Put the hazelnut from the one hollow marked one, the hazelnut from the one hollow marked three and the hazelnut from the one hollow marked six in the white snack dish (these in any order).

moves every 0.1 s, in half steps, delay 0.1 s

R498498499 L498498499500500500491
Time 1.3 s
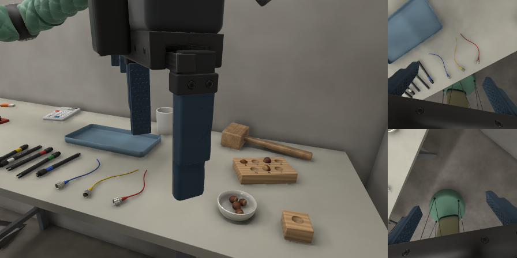C521 R494525299500600500545500411110e502504178 L454522408500600500545500411110e350496473

L507500499
L522502500500500500481
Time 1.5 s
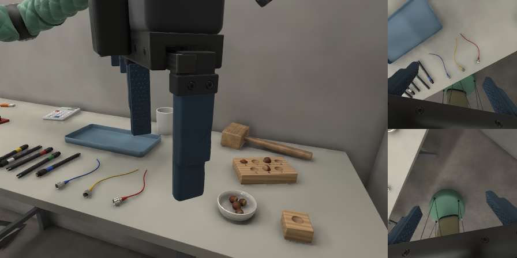C521 R494525299500600500545500411110e502504178 L454522408500600500545500411110e350496473

L544508501
L568518501500498500491
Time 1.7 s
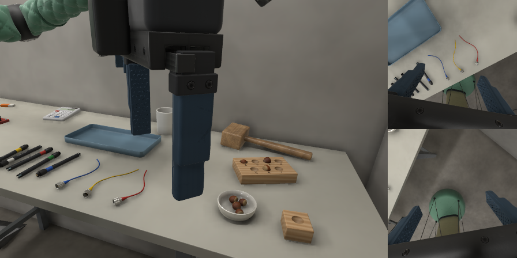C521 R494525299500600500545500411110e502504178 L456523408500600500545500411091e352496473

L587524504
L598528504501498498490e583512475
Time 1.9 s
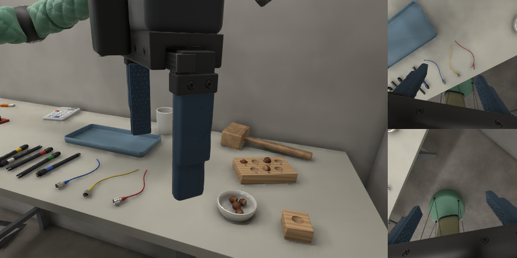C521 R494525299500600500545500411110e502504178 L464525408499600500546500411082e358497471

L600532504e584512472
L599532505501500498491e584514469
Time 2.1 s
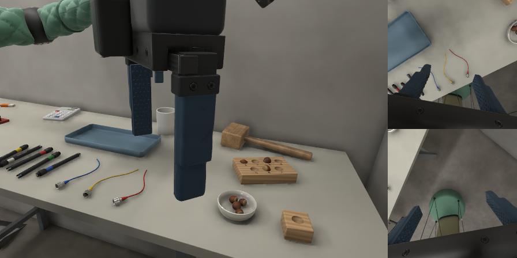C521 R494525299500600500545500411110e502504178 L475528409499600500547500412072e366498469

L599534505501500498500e589514463
L599536505501498498490
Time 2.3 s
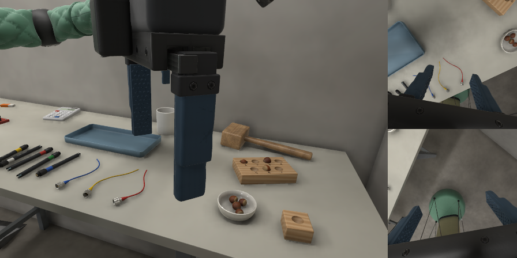C521 R494525299500600500545500411110e502504178 L486532409499600500547500412063e375499466

L599538505
L599540505501498498491
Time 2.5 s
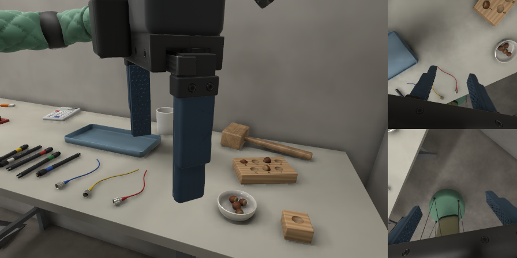C521 R494525299500600500545500411110e502505178 L500538410499600500547500412053e383500462

L598544504
L597544506501500498491e583516447
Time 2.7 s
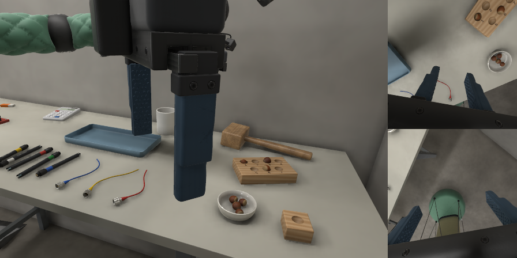C521 R494525299500600500545500411110e502505178 L511543411499600500548500412044e392502457

R496496500 L596546508501500498500
L594548507502498496496
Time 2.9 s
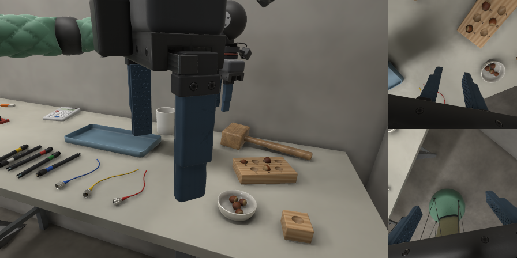C521 R494525299500600500545500411110e502505178 L522548411499600499548500412035e400504452

L590554506
L592554506
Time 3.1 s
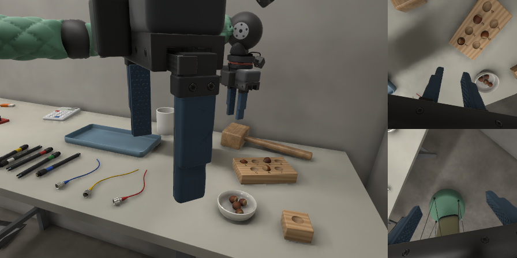C521 R494525298500600500545500411110e502504178 L532554412499600500549500413031e408506446

L588558506501498498500e582528417
L582562506e582526413
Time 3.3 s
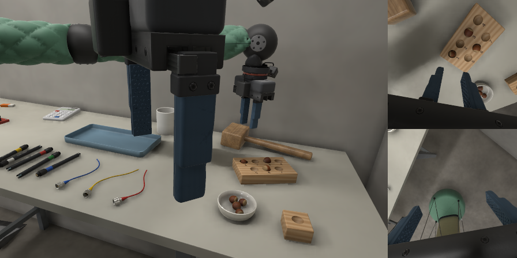C521 R494525298500600500545500411110e502504178 L543560412499600499549500413031e416509439

L564562506
L544558505
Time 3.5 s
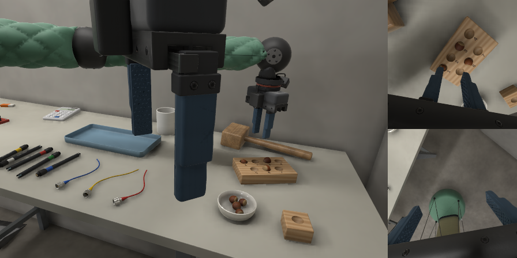C521 R494526298500600500545500411110e502504178 L551568413499600499550500413031e423511431

L527542504
L513532502
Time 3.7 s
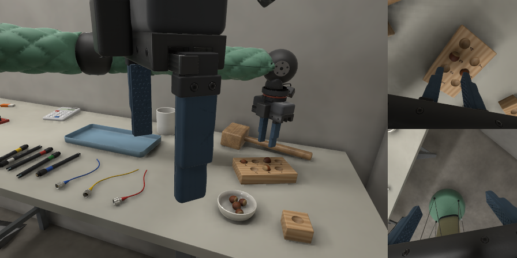C521 R494525298500600500545500411110e502504178 L556574413499600500550500413031e428514426

L501518503501498498500
hold
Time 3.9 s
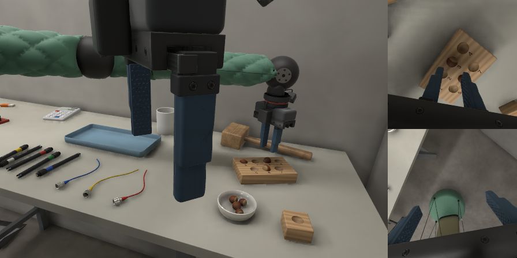C521 R494525298500600500545500411110e502504178 L557577413499600500550500413031e429516424

hold
hold
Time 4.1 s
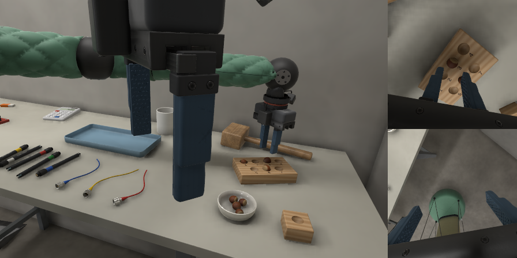C521 R494525298500600500545500411110e502504178 L557578413500600500550500414031e429517424

L498496499
hold
L496494500
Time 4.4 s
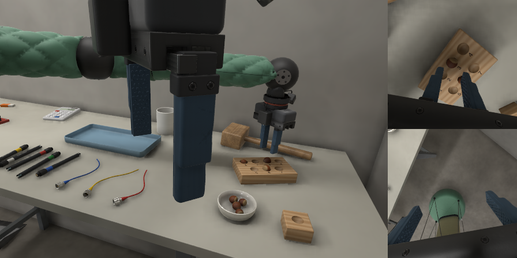C521 R494525298500600500545500411110e502504178 L557577413500600500550500414031e430516423

L494492499
hold
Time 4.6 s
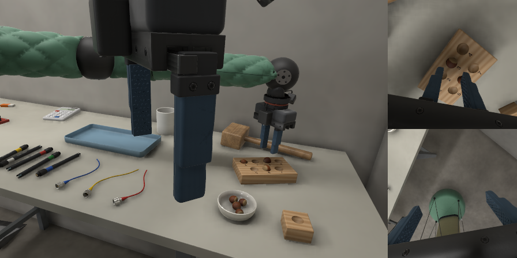C521 R494525298500600500545500411110e502504178 L557577413500600500550500414031e429516423

hold
hold
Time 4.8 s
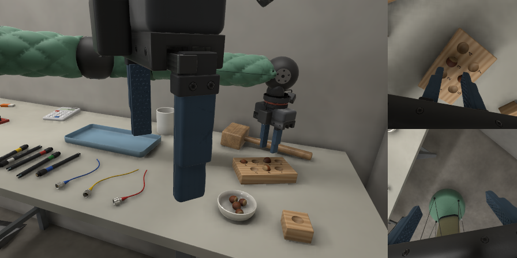C521 R494525298500600500545500411110e502504178 L557577413500600500550500414031e429516424

L501522507
L506546512
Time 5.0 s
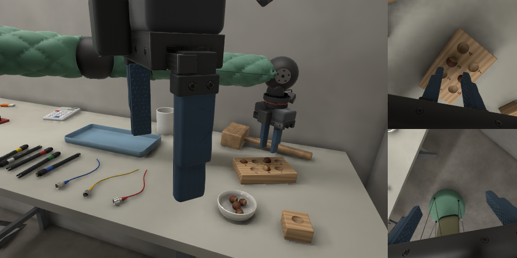C521 R494525298500600500545500411110e502504178 L557577413500600500550500414031e429516424

L504546506
L499526502
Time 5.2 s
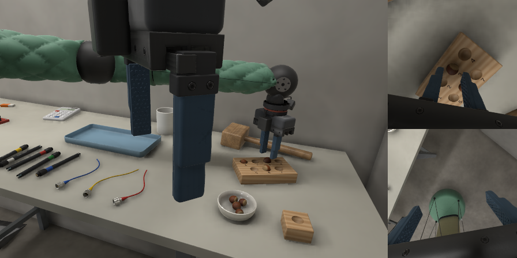C521 R494525298500600500545500411110e502504178 L558584415500600500550500414031e430519422

L495514502e517510473
L495508502
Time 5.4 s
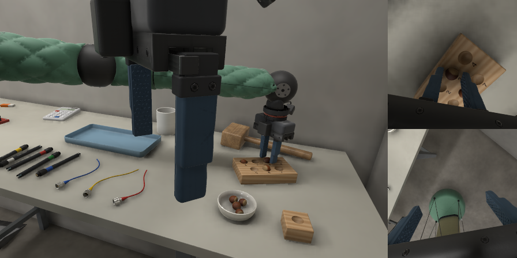C521 R494525299500600500545500411110e502504178 L558587415500600500550500414031e431521421

hold
hold
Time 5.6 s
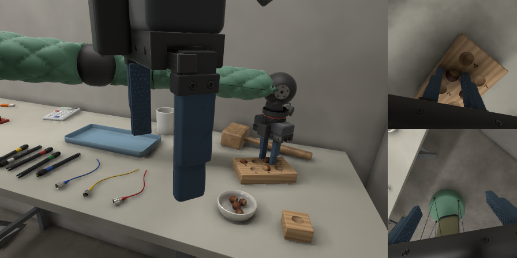C521 R494525298500600500545500411110e502504178 L558587415500600500550500414031e431521421

L497498501500500500484
hold
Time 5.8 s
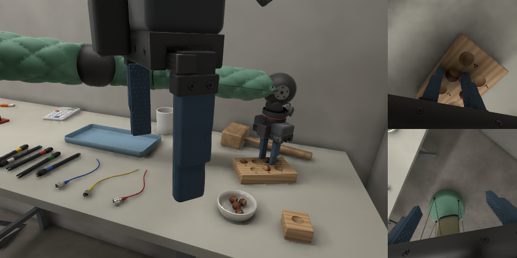C521 R494525298500600500545500411110e502504178 L558587415500600500550500413031e431521421

hold
hold
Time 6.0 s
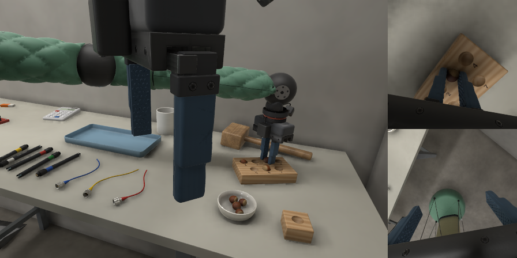C521 R494525298500600500545500411110e502504178 L558587415500600500550500413021e431521421

L496498500
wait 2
L496484500
L493466497
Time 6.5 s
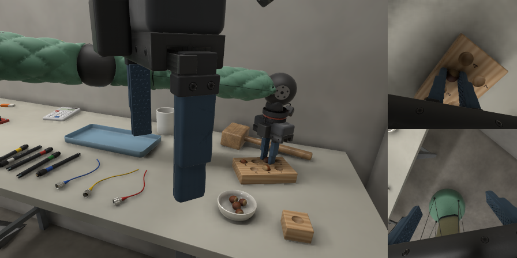C521 R494525298500600500545500411110e502504178 L558587415500600500550500414020e431521421

L484452479500498500500
L468448456500496500500
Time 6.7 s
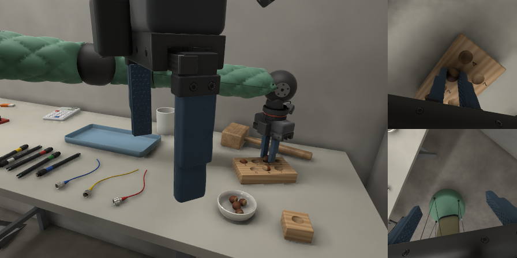C521 R494525298500600500545500411110e502504178 L558585415500600500550500414020e430520422

L452460433500496500500e488494516
L443472420498494499500e483496521
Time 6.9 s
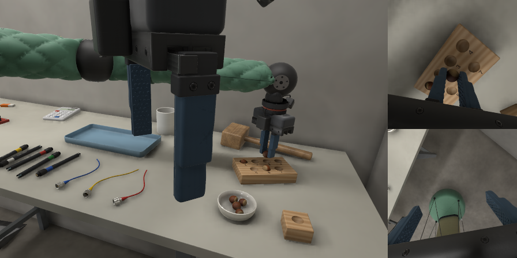C521 R494525298500600500545500411110e502504178 L555579410500600501552501414020e428518425

L438484411497492501500
L438492411499492502500
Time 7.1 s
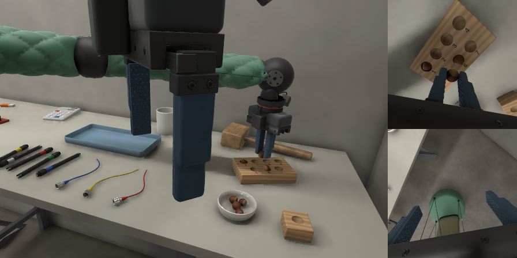C521 R494525298500600500545500411110e502504178 L550577403500600501553501415020e424516430

L438500411499494502500
L438504411497494501500e497518501
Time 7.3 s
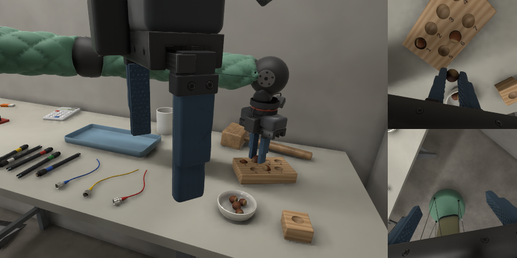C521 R494525298500600500545500411110e502504178 L542576391500600501556500417020e422517433

L438508411497492501500e498516499
L442512417500492500500
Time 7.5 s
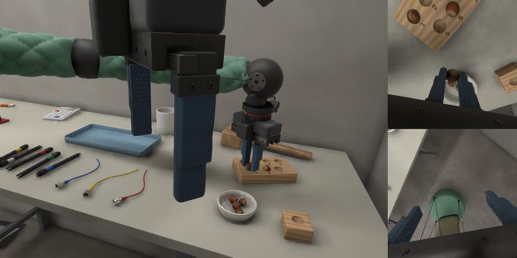C521 R494525298500600500545500411110e502504178 L536576382500600501558500418020e420518434

L451518430500492500500
L461522446499494502500
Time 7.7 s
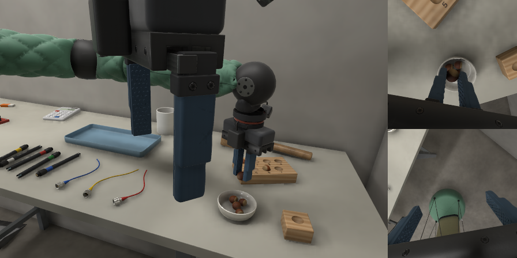C521 R494525298500600500545500411110e502504178 L530578373501600501560500420020e419519435

L474522466497494501500
L484518481
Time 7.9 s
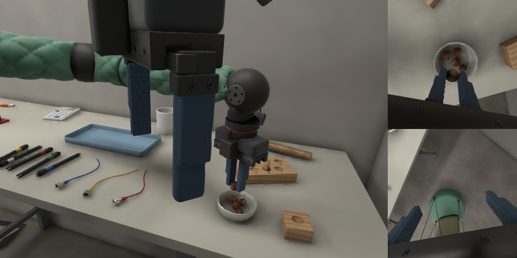C521 R494525298500600500545500411110e502504178 L526580367500600501562500422020e419522435

L492510494500498500500
hold
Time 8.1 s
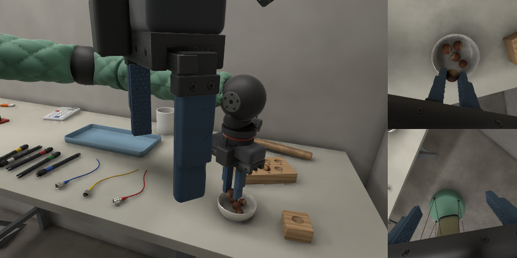C521 R494525298500600500545500411110e502504178 L524583364500600500564500423020e418524435

hold
hold
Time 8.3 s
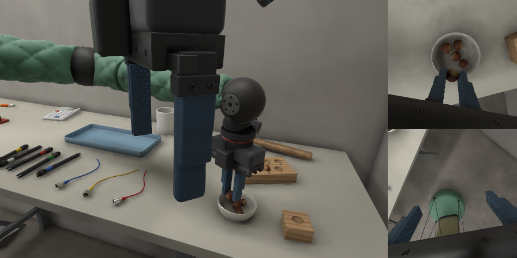C521 R494525299500600500545500411110e502504178 L524583364500600500564500423020e418524435

L497510501
L500522500
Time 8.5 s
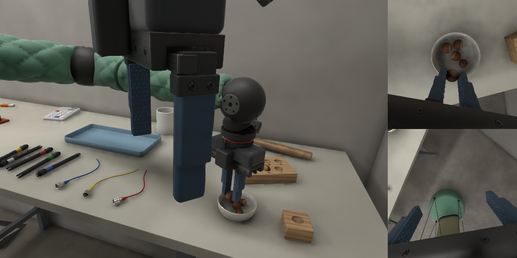C521 R494525298500600500545500411110e502504178 L524583364500600500564500423020e418524435

L500524500
L497516501e507510490
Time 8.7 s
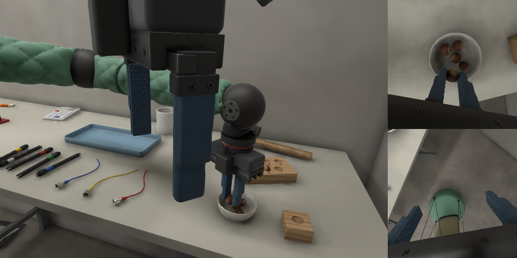C521 R494525298500600500545500411110e502504178 L524587364500600500564500423020e419525434

L496512500e506506492
L497506501
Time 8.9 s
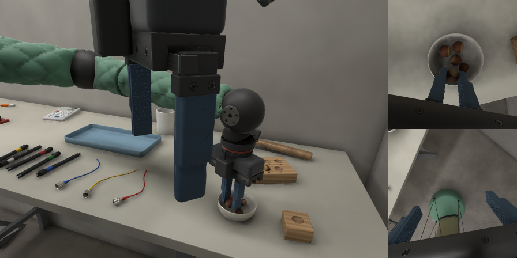C521 R494525298500600500545500411110e502504178 L524588364500600500564500423020e419526434

L497504501
L497502501500500500510
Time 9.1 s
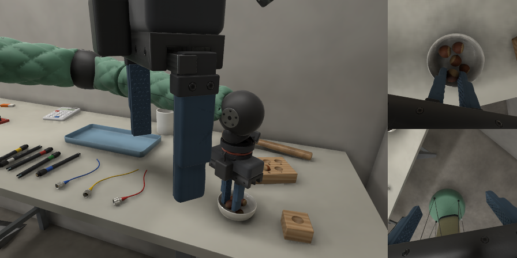C521 R494525298500600500545500411110e502504178 L524590364500600500564500423020e419526434

L497500501500500500504
hold
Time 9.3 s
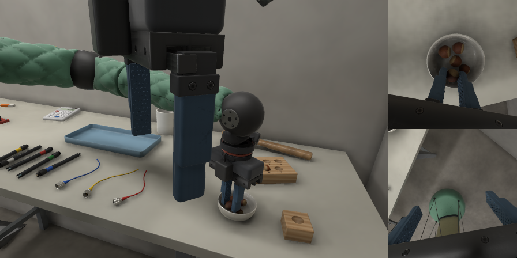C521 R494525298500600500545500411110e502504178 L524590364500600500564500423020e419526434

hold
hold
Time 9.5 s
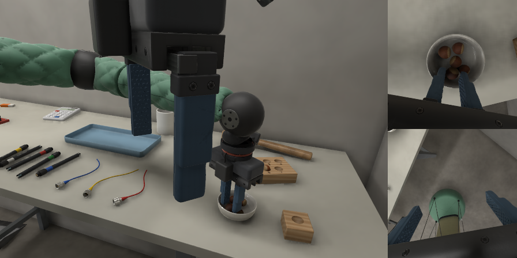C521 R494525298500600500545500411110e502504178 L524590364500600500564500423024e419526434

hold
hold
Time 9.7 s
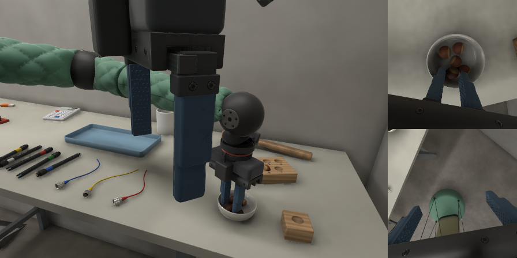C521 R494525298500600500545500411110e502504178 L524590364500600500564500423024e419526434

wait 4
L497482501
L499466506
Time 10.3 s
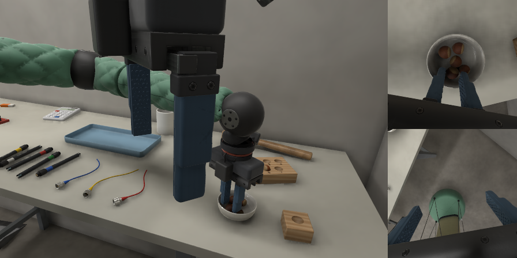C521 R494525298500600500545500411110e502504178 L524590364500600500564500423024e419526434

L513454524
L530450543500500500507
